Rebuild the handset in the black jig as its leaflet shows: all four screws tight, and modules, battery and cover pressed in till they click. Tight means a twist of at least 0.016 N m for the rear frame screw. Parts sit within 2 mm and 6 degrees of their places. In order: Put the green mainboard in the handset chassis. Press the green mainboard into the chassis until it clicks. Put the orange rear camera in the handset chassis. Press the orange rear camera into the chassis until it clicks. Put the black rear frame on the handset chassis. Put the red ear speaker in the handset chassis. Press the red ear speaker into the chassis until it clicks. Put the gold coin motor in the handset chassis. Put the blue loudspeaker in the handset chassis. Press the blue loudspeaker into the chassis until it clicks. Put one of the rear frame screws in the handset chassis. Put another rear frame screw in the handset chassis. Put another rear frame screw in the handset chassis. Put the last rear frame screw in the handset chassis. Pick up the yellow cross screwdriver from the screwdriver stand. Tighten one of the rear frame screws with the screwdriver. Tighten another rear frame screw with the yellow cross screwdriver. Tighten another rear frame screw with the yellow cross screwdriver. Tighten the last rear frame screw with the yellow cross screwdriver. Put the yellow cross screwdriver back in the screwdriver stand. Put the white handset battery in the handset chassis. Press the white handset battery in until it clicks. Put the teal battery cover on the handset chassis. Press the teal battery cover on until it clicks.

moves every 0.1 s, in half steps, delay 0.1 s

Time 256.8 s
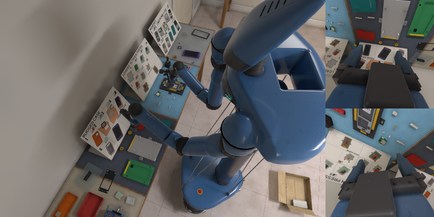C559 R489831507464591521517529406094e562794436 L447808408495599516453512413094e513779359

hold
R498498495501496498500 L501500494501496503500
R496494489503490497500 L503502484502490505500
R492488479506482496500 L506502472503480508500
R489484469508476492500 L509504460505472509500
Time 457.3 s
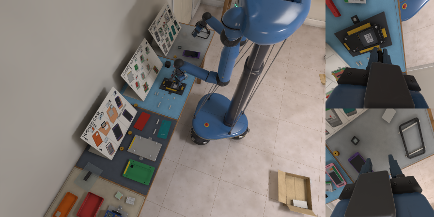C559 R555847650473593524565499576050e630807584 L511857521500600500574500433016e583808491

L476496509500402500500
L476498509500402500500
L476498509500402500500
L476498509500400500500
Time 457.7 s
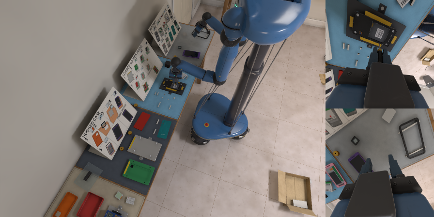C559 R555847650473593524565499576050e630807584 L505857523500600500600500501016e578808494

L474500509500400500500
L476500509500402500500
L476500509500402500500
L476500509500402500500
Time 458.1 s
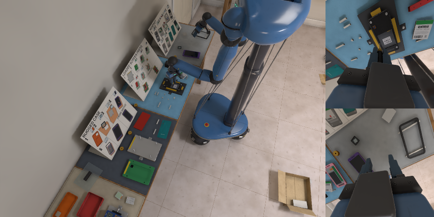C559 R555847650473593524565499576050e630807584 L500857526500600500572500569016e573807496

L474500509500400500500
L476500509500400500500
L478498510499402502500
L478498510499402502500
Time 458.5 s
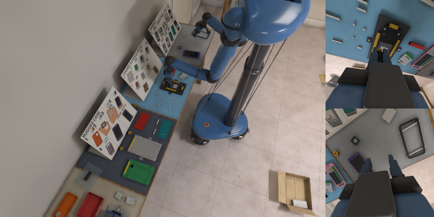C559 R555847650473593524565499576050e630807584 L495857528501600500505500600016e567807498

L476500509502402501500
L474500509502402501500
L474500509500402500500
L476500509500402500500
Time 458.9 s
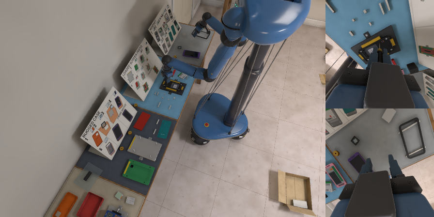C559 R555847650473593524565499576050e630807584 L489857530500600500436500577016e562806500

L476500509500404500500
L482500507500422500500
L489498506499446502500
L497498503499470502500
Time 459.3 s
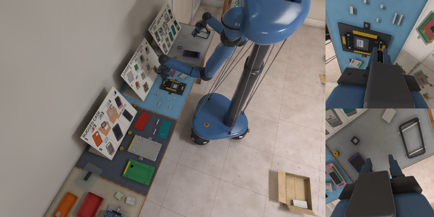C559 R555847650473593524565499576050e630807584 L485857531500600500403500523016e558805502

hold
hold
hold
hold
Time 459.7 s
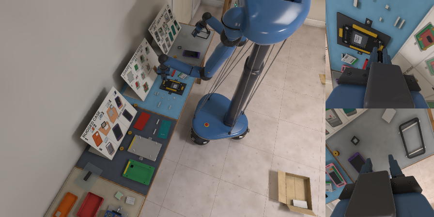C559 R555847650473593524565499576050e630807584 L484857532500600500401500515016e558805502

L500508500
L499516502
L499516502
L500510500
L500508500
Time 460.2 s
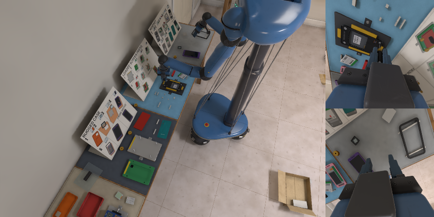C559 R555847650473593524565499576050e630807584 L484860532500600500401500515016e558805502

L501508498500508500500
L500508500500546500500
L500508500500586500500
L498508499501604498500
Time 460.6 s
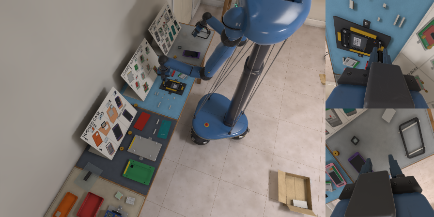C559 R556847650473593524565499576050e630807584 L484860532500600499408500538016e558805502

L498508499501608498500
L500508500500610500500
L500508500502610501500
L500508500502610501500
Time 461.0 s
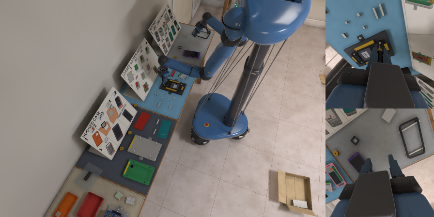C559 R556847650473593524565499576050e630807584 L484860532500600500464501593016e558805502

L500508500500610500500
L500508500500610500500
L499508502500610500500
L499508502500608500500
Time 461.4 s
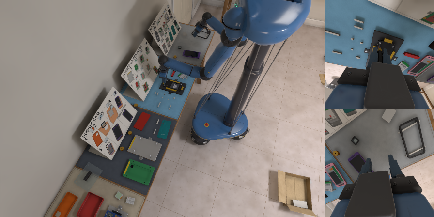C559 R556847650473593524565499576050e630807584 L484860532500600500545500589016e558805502

L499508502500610500500
L500508500503610499500
L500508500503610499500
L501508503500610500500
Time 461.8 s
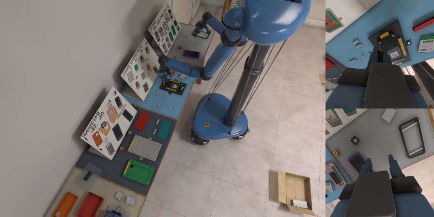C559 R556847650473593524565499576050e630807584 L484860532500600500596500528016e558805502

L499508502500610500500
L499508502501610498500
L500508500503610499500
L502508501502610501500
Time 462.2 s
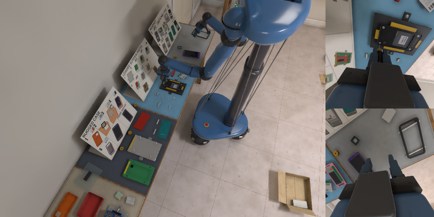C559 R556847650473593524565499576050e630807584 L484860532500600499585499448016e558804502

L502506501500602500500
L500506500501564498500
hold
hold
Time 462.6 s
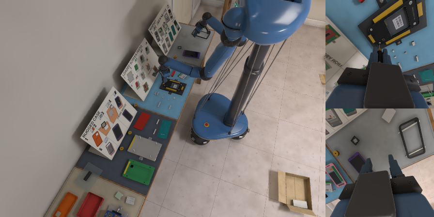C559 R556847650473593524565499576050e630807584 L484860532500600500543500410016e558805502

hold
L502500501
L502494501500492500500
L500492500500452500500
L500494500500406500500
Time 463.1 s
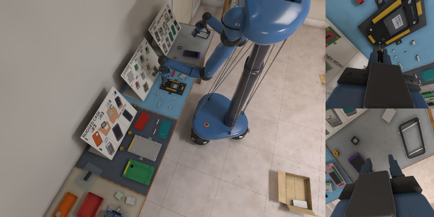C559 R555847650473593524565499576050e630807584 L484860532500600500548500412016e558805502

L500498500500386500500
L500498500500382500500
L500500500500382500500
L500500500500382500500
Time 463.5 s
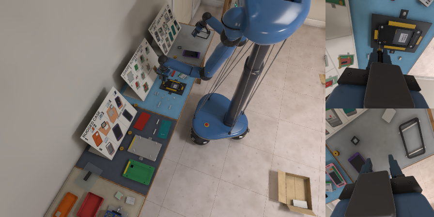C559 R555847650473593524565499576050e630807584 L484859532500600500598500479016e558805502

L502500501500382500500
L502498501500382500500
L500500500500384500500
L500500500500384500500
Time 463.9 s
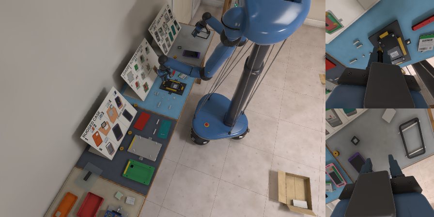C559 R555847650473593524565499576050e630807584 L484859532500600500577500563016e558805502

L500498500500382500500
L500498500500382500500
L500500500500382500500
L500500500500382500500
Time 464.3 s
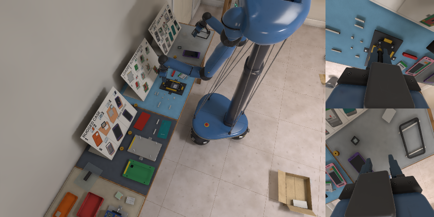C559 R555847650473593524565499576050e630807584 L484859532500600500499500600016e558805502

L500500500500382500500
L500500500500382500500
L500500500500382500500
L500498500500382500500
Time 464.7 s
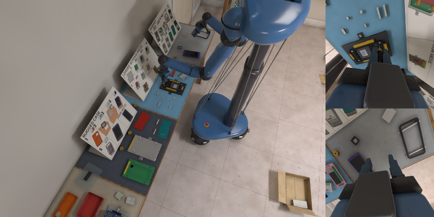C559 R555847650473593524565499576050e630807584 L484859532500600500421501562016e558804502

L500498500500382500500
L500500500500382500500
L501500498499382502500
L501500498499390502500
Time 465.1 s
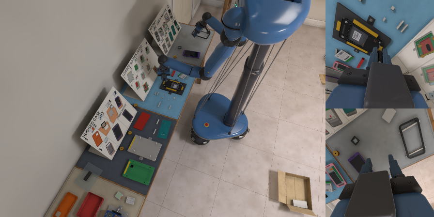C559 R555847650473593524565499576050e630807584 L484859532501600500401501488016e558804502

L500506500500432500500
L502514501500486500500
L500510500500546500500
L500508500500594500500
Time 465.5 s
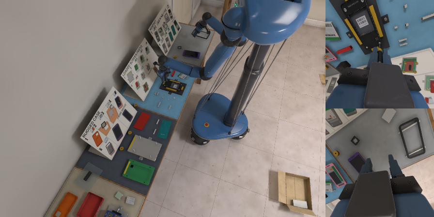C559 R556847650473593524565499576050e630807584 L484860532500600500416500446016e558804502

L500508500500614500500
L500508500500620500500
L501508498500622500500
L500508500500620500500
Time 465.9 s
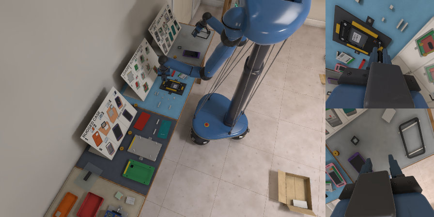C559 R556847650473593524565499576050e630807584 L484860532500600500404500526016e558805502

L498508499500620500500
L498508499500620500500
L498508499500620500500
L498508499500620500500
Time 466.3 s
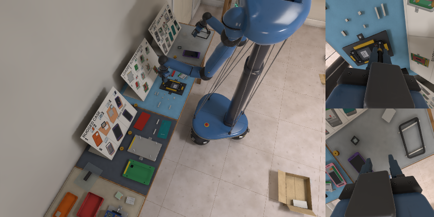C559 R556847650473593524565499576050e630807584 L485860532500600500461500592016e558805502

L498508499500620500500
L498508499500620500500
L498508499500620500500
L498508499502620501500
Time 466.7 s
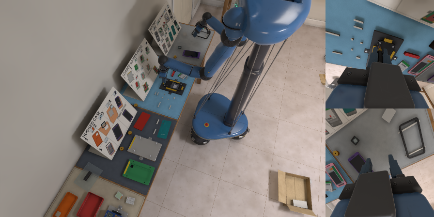C559 R556847650473593524565499576050e630807584 L484860532500600500547500588016e558804502

L500508500502620501500
L499508502500620500500
L499508502500620500500
L500508500502622501500
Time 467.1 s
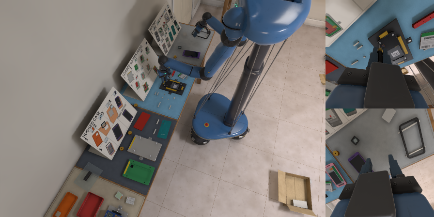C559 R556847650473593524565499576050e630807584 L484860532501600499598500518016e558804502

L500508500502620501500
L500508500500620500500
L500508500500620500500
L502508501500612500500
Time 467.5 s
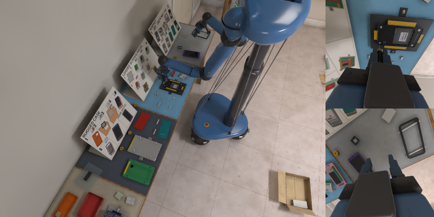C559 R556847650473593524565499576050e630807584 L484860532500600500582500443016e558805502

L502508501500570500500
L502508501500526500500
hold
hold
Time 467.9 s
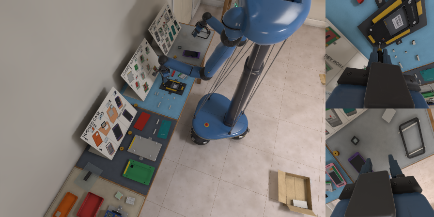C559 R556847650473593524565499576050e630807584 L484860532499600499542500409016e558805502

L500500500
L500494500501492498500
L498492499501452498500
L500496500500406500500
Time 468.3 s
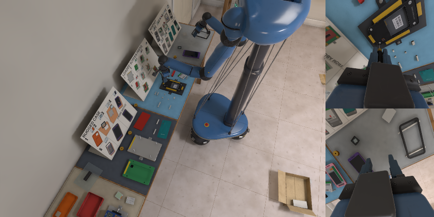C559 R555847650473593524565499576050e630807584 L484859532500600500555500417016e558805502

L502498501500386500500
L502498501500384500500
L501498498500382500500
L501500498500382500500
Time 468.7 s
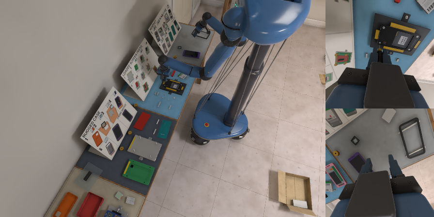C559 R555847650473593524565499576050e630807584 L484859532500600500599500490016e558805502

L500500500500382500500
L500500500500382500500
L500500500500382500500
L500500500500382500500
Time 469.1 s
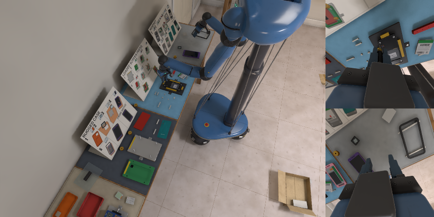C559 R555847650473593524565499576050e630807584 L484859532500600500570500571016e558805502

L500500500500382500500
L500498500500382500500
L500498500500382500500
L500500500500382500500
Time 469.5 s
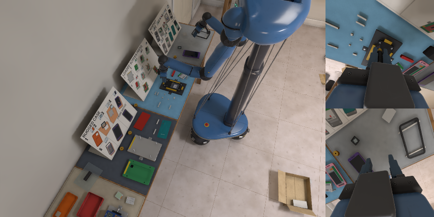C559 R555847650473593524565499576050e630807584 L484859532500600500487500599016e558805502

L500500500500384500500
L500500500500382500500
L500500500500382500500
L500500500500382500500
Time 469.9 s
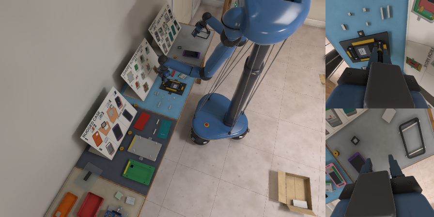C559 R555847650473593524565499576050e630807584 L484859532500600500415500552016e558805502

L500498500500382500500
L500498500500382500500
L500500500500382500500
L500502500500390500500
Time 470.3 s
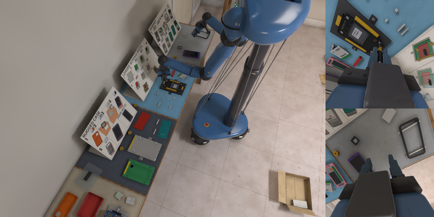C559 R555847650473593524565499576050e630807584 L484859532500600500406500466016e558805502

L501506498500432500500
L501512498500484500500
L502510501499546502500
L500508500499596502500
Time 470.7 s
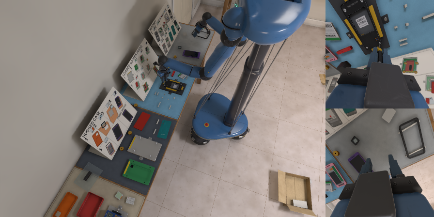C559 R556847650473593524565499576050e630807584 L484860532500600500412500452016e558804502

L500508500500616500500
L501508498500620500500
L500508500500620500500
L498508499500620500500
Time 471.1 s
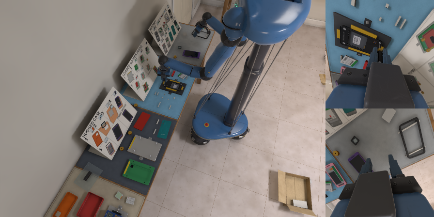C559 R556847650473593524565499576050e630807584 L484860532500600500404500527016e558805502

L498508499500620500500
L498508499500620500500
L498508499500620500500
L498508499500620500500
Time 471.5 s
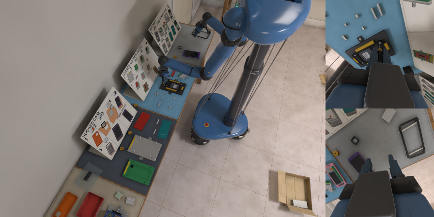C559 R556847650473593524565499576050e630807584 L484860532501600500471500596016e558804502

L500508500499620502500
L500508500501620503500
L499508502500620500500
L500508500500620500500
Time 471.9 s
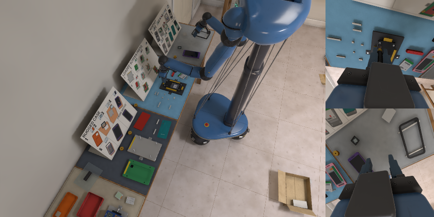C559 R556847650473593524565499576050e630807584 L484860532500600500557500582016e558805502

L499508502500622500500
L499508502500620500500
L499508502500620500500
L498508499503620499500
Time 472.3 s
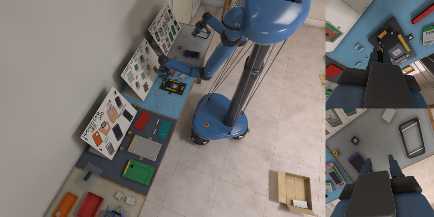C559 R556847650473593524565499576050e630807584 L484860532500600499600500507016e558804502

L500508500503620499500
L500508500502620501500
L499508502500620500500
L502508501500612500500
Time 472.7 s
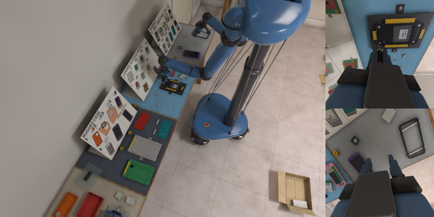C559 R556847650473593524565499576050e630807584 L484860532500600500567500426016e558804502

L502508501500570500500
L502508501500526500500
hold
hold
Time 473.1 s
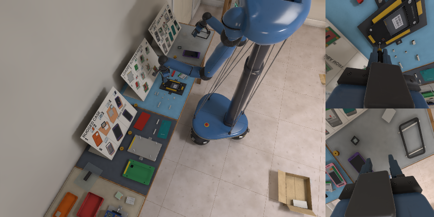C559 R556847650473593524565499576050e630807584 L484860532500600499542499409016e558805502

L500500500
L501494498503494499500
L501492498502452501500
L500496500500406500500
L502498501500386500500
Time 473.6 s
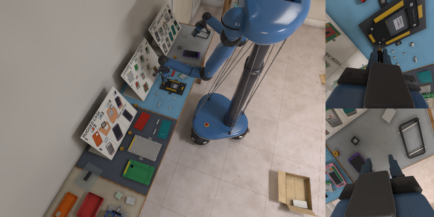C559 R555847650473593524565499576050e630807584 L484859532500600500564500423016e558805502

L502498501500384500500
L500500500500384500500
L500500500500382500500
L498500499501382498500
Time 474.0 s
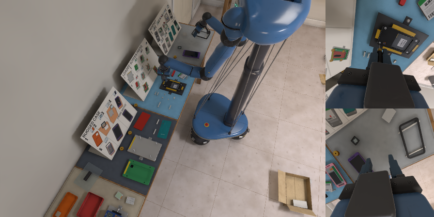C559 R555847650473593524565499576050e630807584 L484859532500600500600500501016e559805502

L498500499501382498500
L500498500500382500500
L502498501500384500500
L502500501500382500500
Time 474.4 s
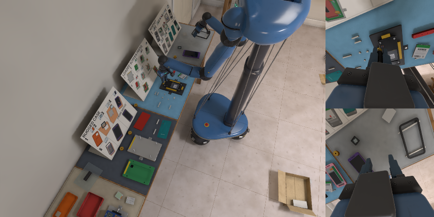C559 R555847650473593524565499576050e630807584 L484859532500600500562500579016e558805502

L500500500500382500500
L500500500500382500500
L500500500500382500500
L500500500500382500500
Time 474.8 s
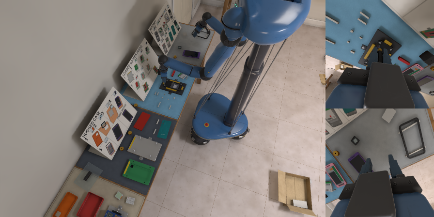C559 R555847650473593524565499576050e630807584 L484859532500600500477500597016e558805502

L500498500500382500500
L500498500500384500500
L500500500500384500500
L500500500500382500500
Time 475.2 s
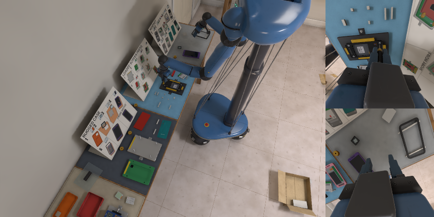C559 R555847650473593524565499576050e630807584 L484859532500600500410500543016e558805502

L500500500500382500500
L500498500500382500500
L500500500500390500500
L500506500500432500500
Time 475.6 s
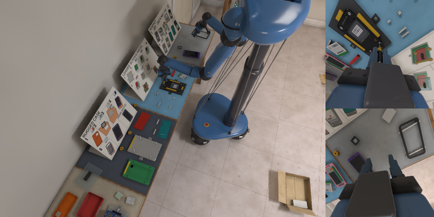C559 R555847650473593524565499576050e630807584 L484859532500600500410500456016e558805502

L500512500500484500500
L502510501499546502500
L502508501499594502500
L501508498500614500500
